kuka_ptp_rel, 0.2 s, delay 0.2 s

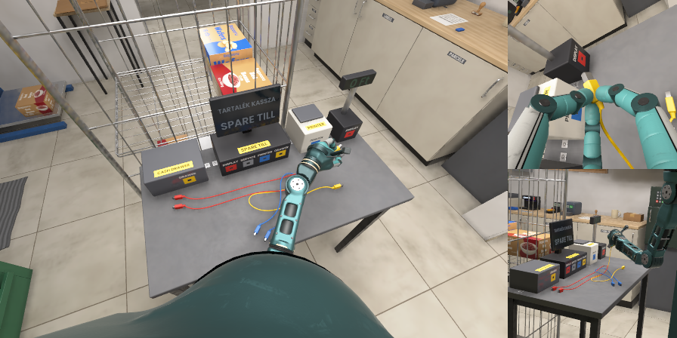R joints 7 12 89 88 16 72, 655 -162 164, 73 -52 -45, -53 -2 -85, 7, tips 0 -8 152, 12 7 152, -12 7 152. Torso joints 680. Base. Head 11 54. Camera 101 14 765, 57 11 -81, 19 -98 0

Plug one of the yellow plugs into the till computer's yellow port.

PTP_REL {A1 -0.04, A2 -0.82, A3 0.86, A4 -9.64, A5 -5.39, A6 2.89}
GRIP(0.0)
